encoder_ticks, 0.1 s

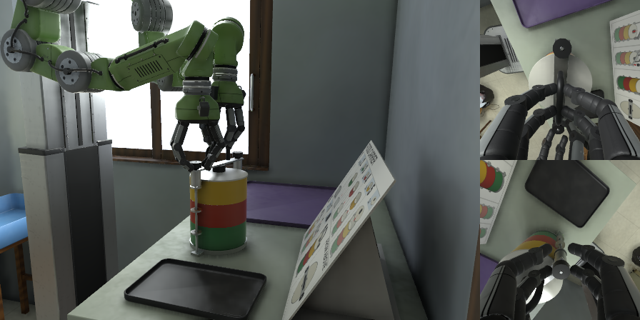R joints -2 -27 87 46 128 137 -91, 472 -182 223, -1 0 -100, -75 -66 1, 21, tips 19 -18 146, 18 19 146, -18 23 147, -18 -20 147. L joints -32 2 66 44 129 143 -31, 477 -76 253, -2 -8 -100, 99 -16 0, 4, tips 18 10 146, 18 -10 146, -18 -11 146, -18 9 146. Torso joints 836. Base. Camera 878 -874 384, -40 90 -19, 91 40 1
2020,1743,3043,2577,3506,3606,1015,21,19,-18,146,18,19,146,-18,23,147,-18,-20,147,1681,2069,2798,2553,3515,3670,1693,4,18,10,146,18,-10,146,-18,-11,146,-18,9,146,836,0,0,2048

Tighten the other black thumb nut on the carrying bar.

2023,1734,3024,2617,3494,3622,1137,14,19,-14,146,18,15,147,-18,23,147,-18,-19,147,1681,2066,2803,2554,3513,3675,1691,0,18,-19,129,18,31,117,-18,28,119,-18,-29,118,836,0,0,2048
